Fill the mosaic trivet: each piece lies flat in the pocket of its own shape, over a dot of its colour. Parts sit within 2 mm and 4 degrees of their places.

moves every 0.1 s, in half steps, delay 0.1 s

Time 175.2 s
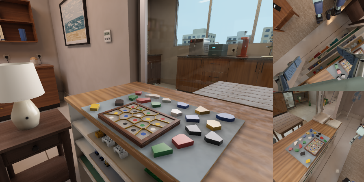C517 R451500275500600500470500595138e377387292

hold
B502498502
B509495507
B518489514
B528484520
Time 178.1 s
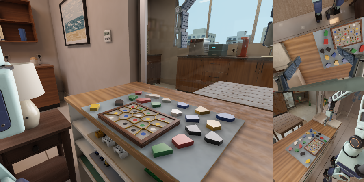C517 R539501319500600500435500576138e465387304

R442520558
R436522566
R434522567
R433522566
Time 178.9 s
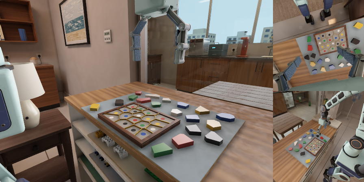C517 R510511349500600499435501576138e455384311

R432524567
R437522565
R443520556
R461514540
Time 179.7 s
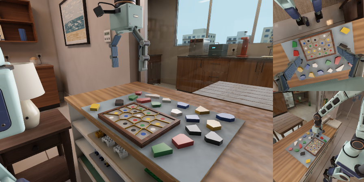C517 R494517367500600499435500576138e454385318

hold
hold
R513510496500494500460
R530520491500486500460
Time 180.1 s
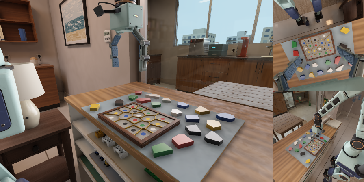C517 R494517366500600500434500575138e454385317

R550534483500478500460
R564544478501472499460
R573548478501470499460
R574550479500468500460
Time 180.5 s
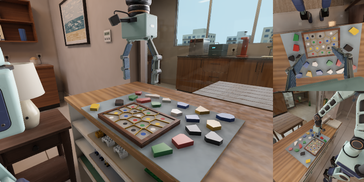C517 R505525362500600500422500562099e463388320

R574550477500466500460
R574550477500468497471
R573548478500468497500
R573550478501466499500
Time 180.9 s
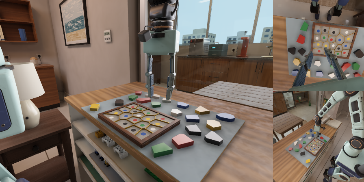C517 R521536357500600500409500541049e478396321

R574550477501468499500
R574550477500468497500
R570546478500470497500
R563542482501472499500
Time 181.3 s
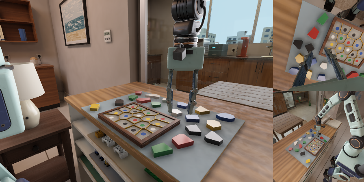C517 R538547352499600500402499517049e493407319

R543528487501480499500
R526516492499488499500
R511506497
hold
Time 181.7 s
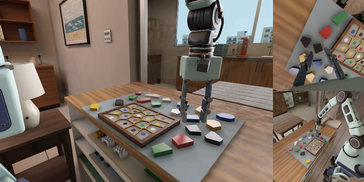C517 R546553349499600500400499504049e501414317

hold
hold
hold
R497512500
R496522498500502500500
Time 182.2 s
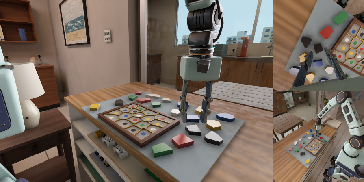C517 R546553349500600500400500504049e501415317

R497526500
R500524500
R500516500
R500508500501500499479
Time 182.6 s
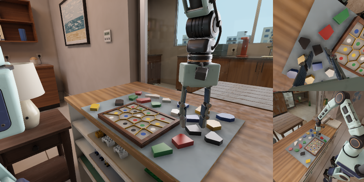C517 R545558349500600500400500505048e503417318

R499502501
R497500500500500500500
hold
hold
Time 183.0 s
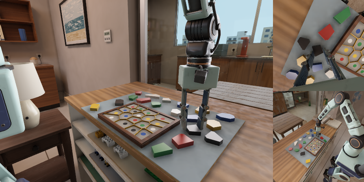C517 R545559349500600501400500505038e503418318

hold
hold
hold
R500492500
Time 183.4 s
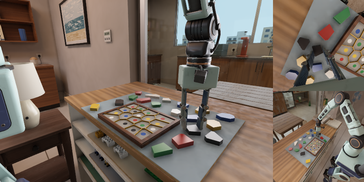C517 R545559349500600501400500505037e503418318

R500482500
R500472500
R497468500500502500500
R490470498499514501500
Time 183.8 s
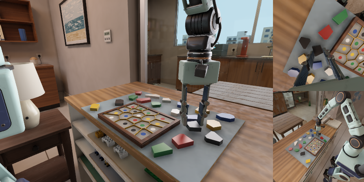C517 R545555349500600501400500505037e501416318

R482474498499528501500
R468480498500546500500
R456488497501562501500
R452494496500572500500
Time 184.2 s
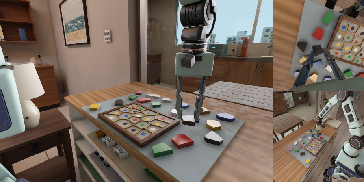C517 R540549349500600500405500532037e496410319

R452498496499572501500
R449500496499572501500
R451500494500572500500
R451500494500572500500
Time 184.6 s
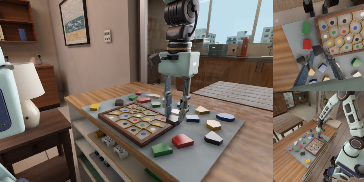C517 R529549348500600500436500576037e489405324

R451500494501572501500
R451500497500574503500
R449500496499574501500
R449500496499572501500
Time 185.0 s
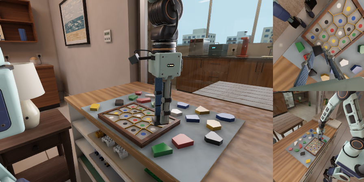C517 R518549347500600500486500599037e482401329

R449500496500572500500
R452500496500572500500
R452500496500572500500
R452502496500568500500
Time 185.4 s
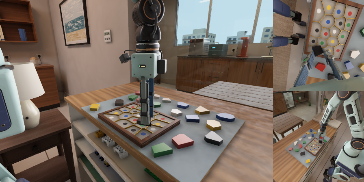C517 R507549346500600500540500592037e474399334

R456506495499562501500
R469508496499546501500
R483508500500526500500
R492506500501512501500
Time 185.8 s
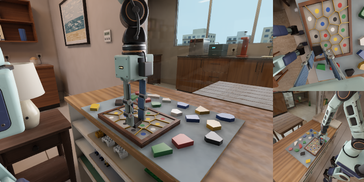C517 R499550346500600499573500569037e469398338

R499504499
hold
hold
hold
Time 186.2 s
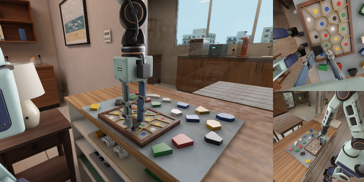C517 R499551346500600500575500566037e470398338

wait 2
R500504500
R500510500499498499500
R501516501
R500518503501498499500
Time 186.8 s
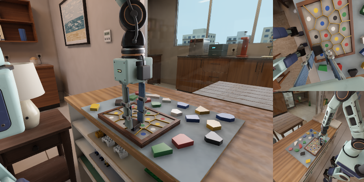C517 R499553346500600499574500567037e470399338

R500516500
R500512497500500500510
R500506500500500500508
hold
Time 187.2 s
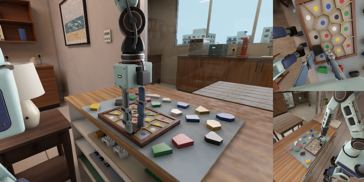C517 R499556346501600500574500568044e474401339

hold
hold
hold
R500492500
R501482499
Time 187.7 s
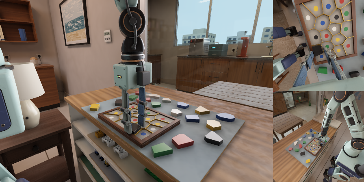C517 R499556346501600500574499568045e474401339

R510480485500504500500
R523484470499506501514
R541492450499510501500
R553498434500514500500
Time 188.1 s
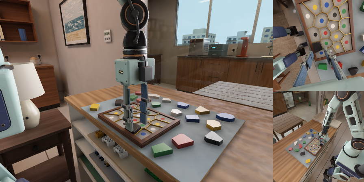C517 R503552341500600500576500565050e474399335

R556504428500516500500
R551506435500514500500
R537506454500510500500
R519504471500506500500
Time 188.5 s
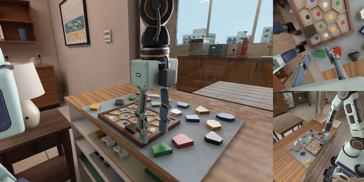C517 R514553327500600500583500557059e482401327

R507502487
hold
R501500501
hold
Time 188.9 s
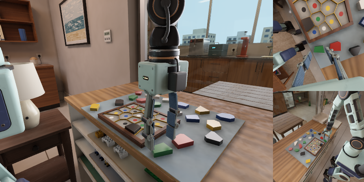C517 R515553324500600500583500555059e483401326

hold
hold
R500512500
R499522499
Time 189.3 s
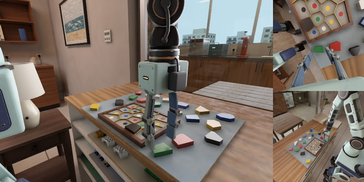C517 R515553324500600500583500555059e483401326

R499526499
R500524500
R500516500
R500508500500500500479
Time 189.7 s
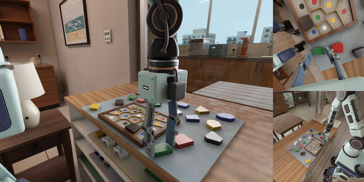C517 R515559324500600500583500555059e487404326

R501502501
R501500501
hold
hold
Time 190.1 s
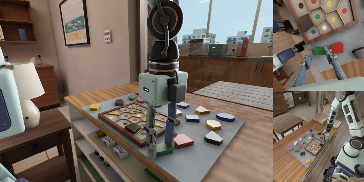C517 R515559324500600500583500555048e488405326

hold
hold
R500492500
R500482500
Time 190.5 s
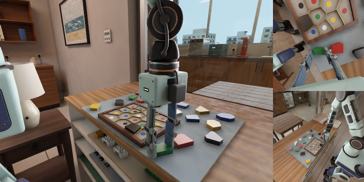C517 R515559324500600500583500555048e488405326

R500472500
R500468503500498500500
R497468514500488500500
R495474530499474501500
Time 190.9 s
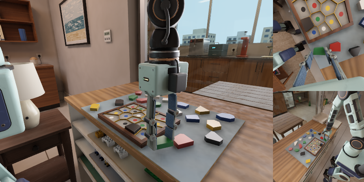C517 R515553325500600500582500557048e484401326

R493480551497454500500
R490488568499438499500
R485494577500430500500
R486498579501430501500
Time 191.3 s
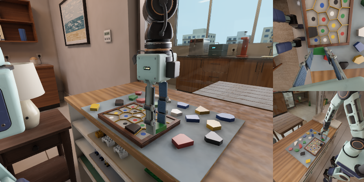C517 R513549337500600499555500583048e477399330

R488500577501430501500
R488500577501430499500
R486500579501430499500
R485500577501430501500
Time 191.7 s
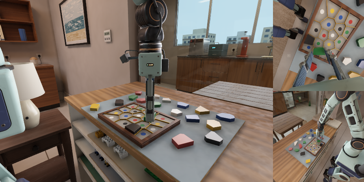C517 R511549354501600499505501600048e475400336

R486500579501430501500
R488500577501432499500
R486500579501430499500
R486500579500428500500
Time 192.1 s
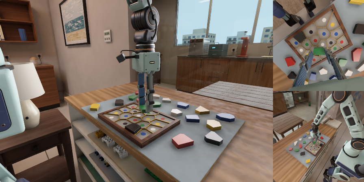C517 R508549371500600500453500588048e474403341

R488504572500434500500
R490506565503442500500
R492506546503458500500
R495506527500476500500
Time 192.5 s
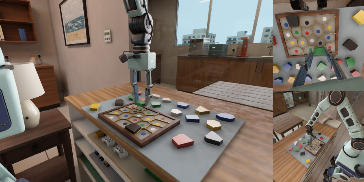C517 R506550386500600500418500557048e476407345

R498506513500488500500
R500506503
hold
hold
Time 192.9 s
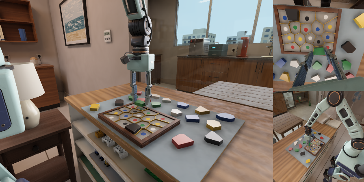C517 R505551389500600500413500550048e477409347

hold
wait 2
R501504501
R501510501500502500500
R501514501
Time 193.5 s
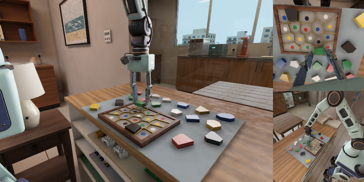C517 R506552389500600500414500551048e477410348

R501516501
R500516500
R500514500500500500510
R500506500500500500509
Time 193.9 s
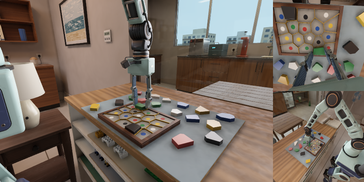C517 R506555389500600500414500551048e478411349

R500502500
hold
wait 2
R500490500
R499482501
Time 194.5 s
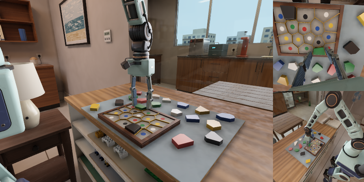C517 R506556389500600500414500551057e478412349

R495478515
R491482534500500500497
R484488556
R481494573500498500500
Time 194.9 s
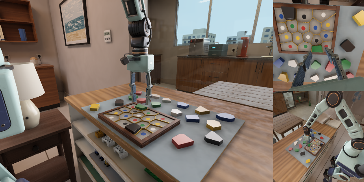C517 R505552392500600500414500551057e476410349

R478498581
R475500584
R475502587500498500500
R476504586
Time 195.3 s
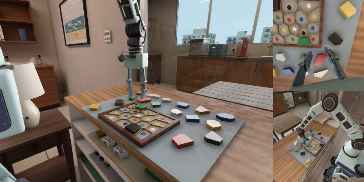C517 R500551412500600500413500550054e472418360

R478506579
R480508572
R486506552
R492504532501498499500
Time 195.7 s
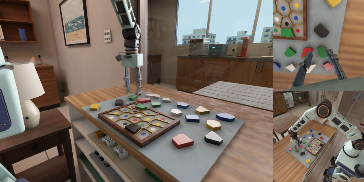C517 R495553428500600499413500549054e469426367

hold
hold
R500500500
hold
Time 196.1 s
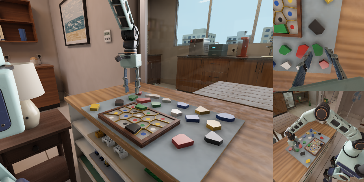C517 R495553431501600500413501549054e468427368

hold
hold
R500510500
R501522501
R503528500
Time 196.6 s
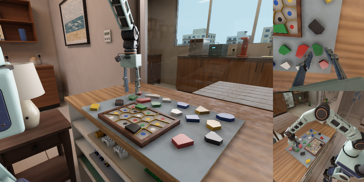C517 R495554431501600500413501549054e469427368

R503524500
R500516500
R500508500500502500479
R499502501
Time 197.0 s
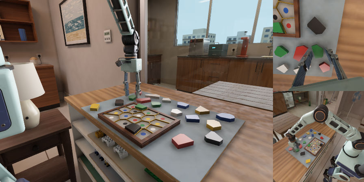C517 R495559431501600500413501549053e469430370

R499500501
hold
hold
R500492500
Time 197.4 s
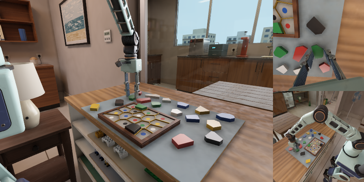C517 R495559431501600500413501550042e469431370

R500482500
R500472500
R500468497501498501500
R505470485501488501500
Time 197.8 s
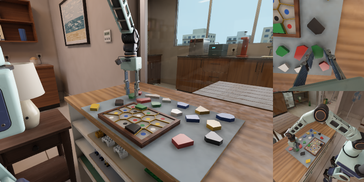C517 R495555431501600500413500549042e469427368

R512472466500476500500e519468468
R521480441499462501500
R526488423499450501500
R531494413500444500500
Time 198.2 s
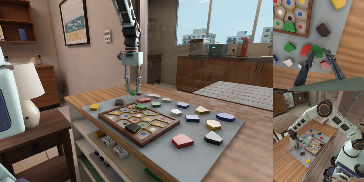C517 R497550424500600500406500534042e472421362

R531496413500442500500
R531500410497440500500
R532500409497438500500
R532500412500440500500
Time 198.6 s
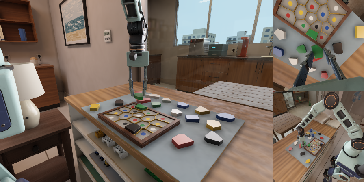C517 R504549405500600500400500490042e480414350

R531500413500442500500
R528504416499444501500
R526506426497450500500
R518508447497464500500
